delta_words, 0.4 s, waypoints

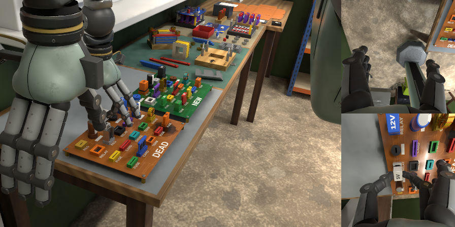R -141 421 705, 3 100 -1, 92 -3 -38, 13, tips 0 -17 144, 23 87 141, 0 14 145, -23 87 140. L -112 255 327, 0 100 0, 36 0 93, 126, tips 0 76 145, 23 -74 147, 0 -74 147, -23 -74 147. Base. Camera 471, 4 51 86, 100 -8 0

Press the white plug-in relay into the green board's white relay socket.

R right 9 up 30 away 13 tipaway 0 close 13t500531482i500493504m500456468r500491505 L right 1 near 1 tipaway 0 B500500500
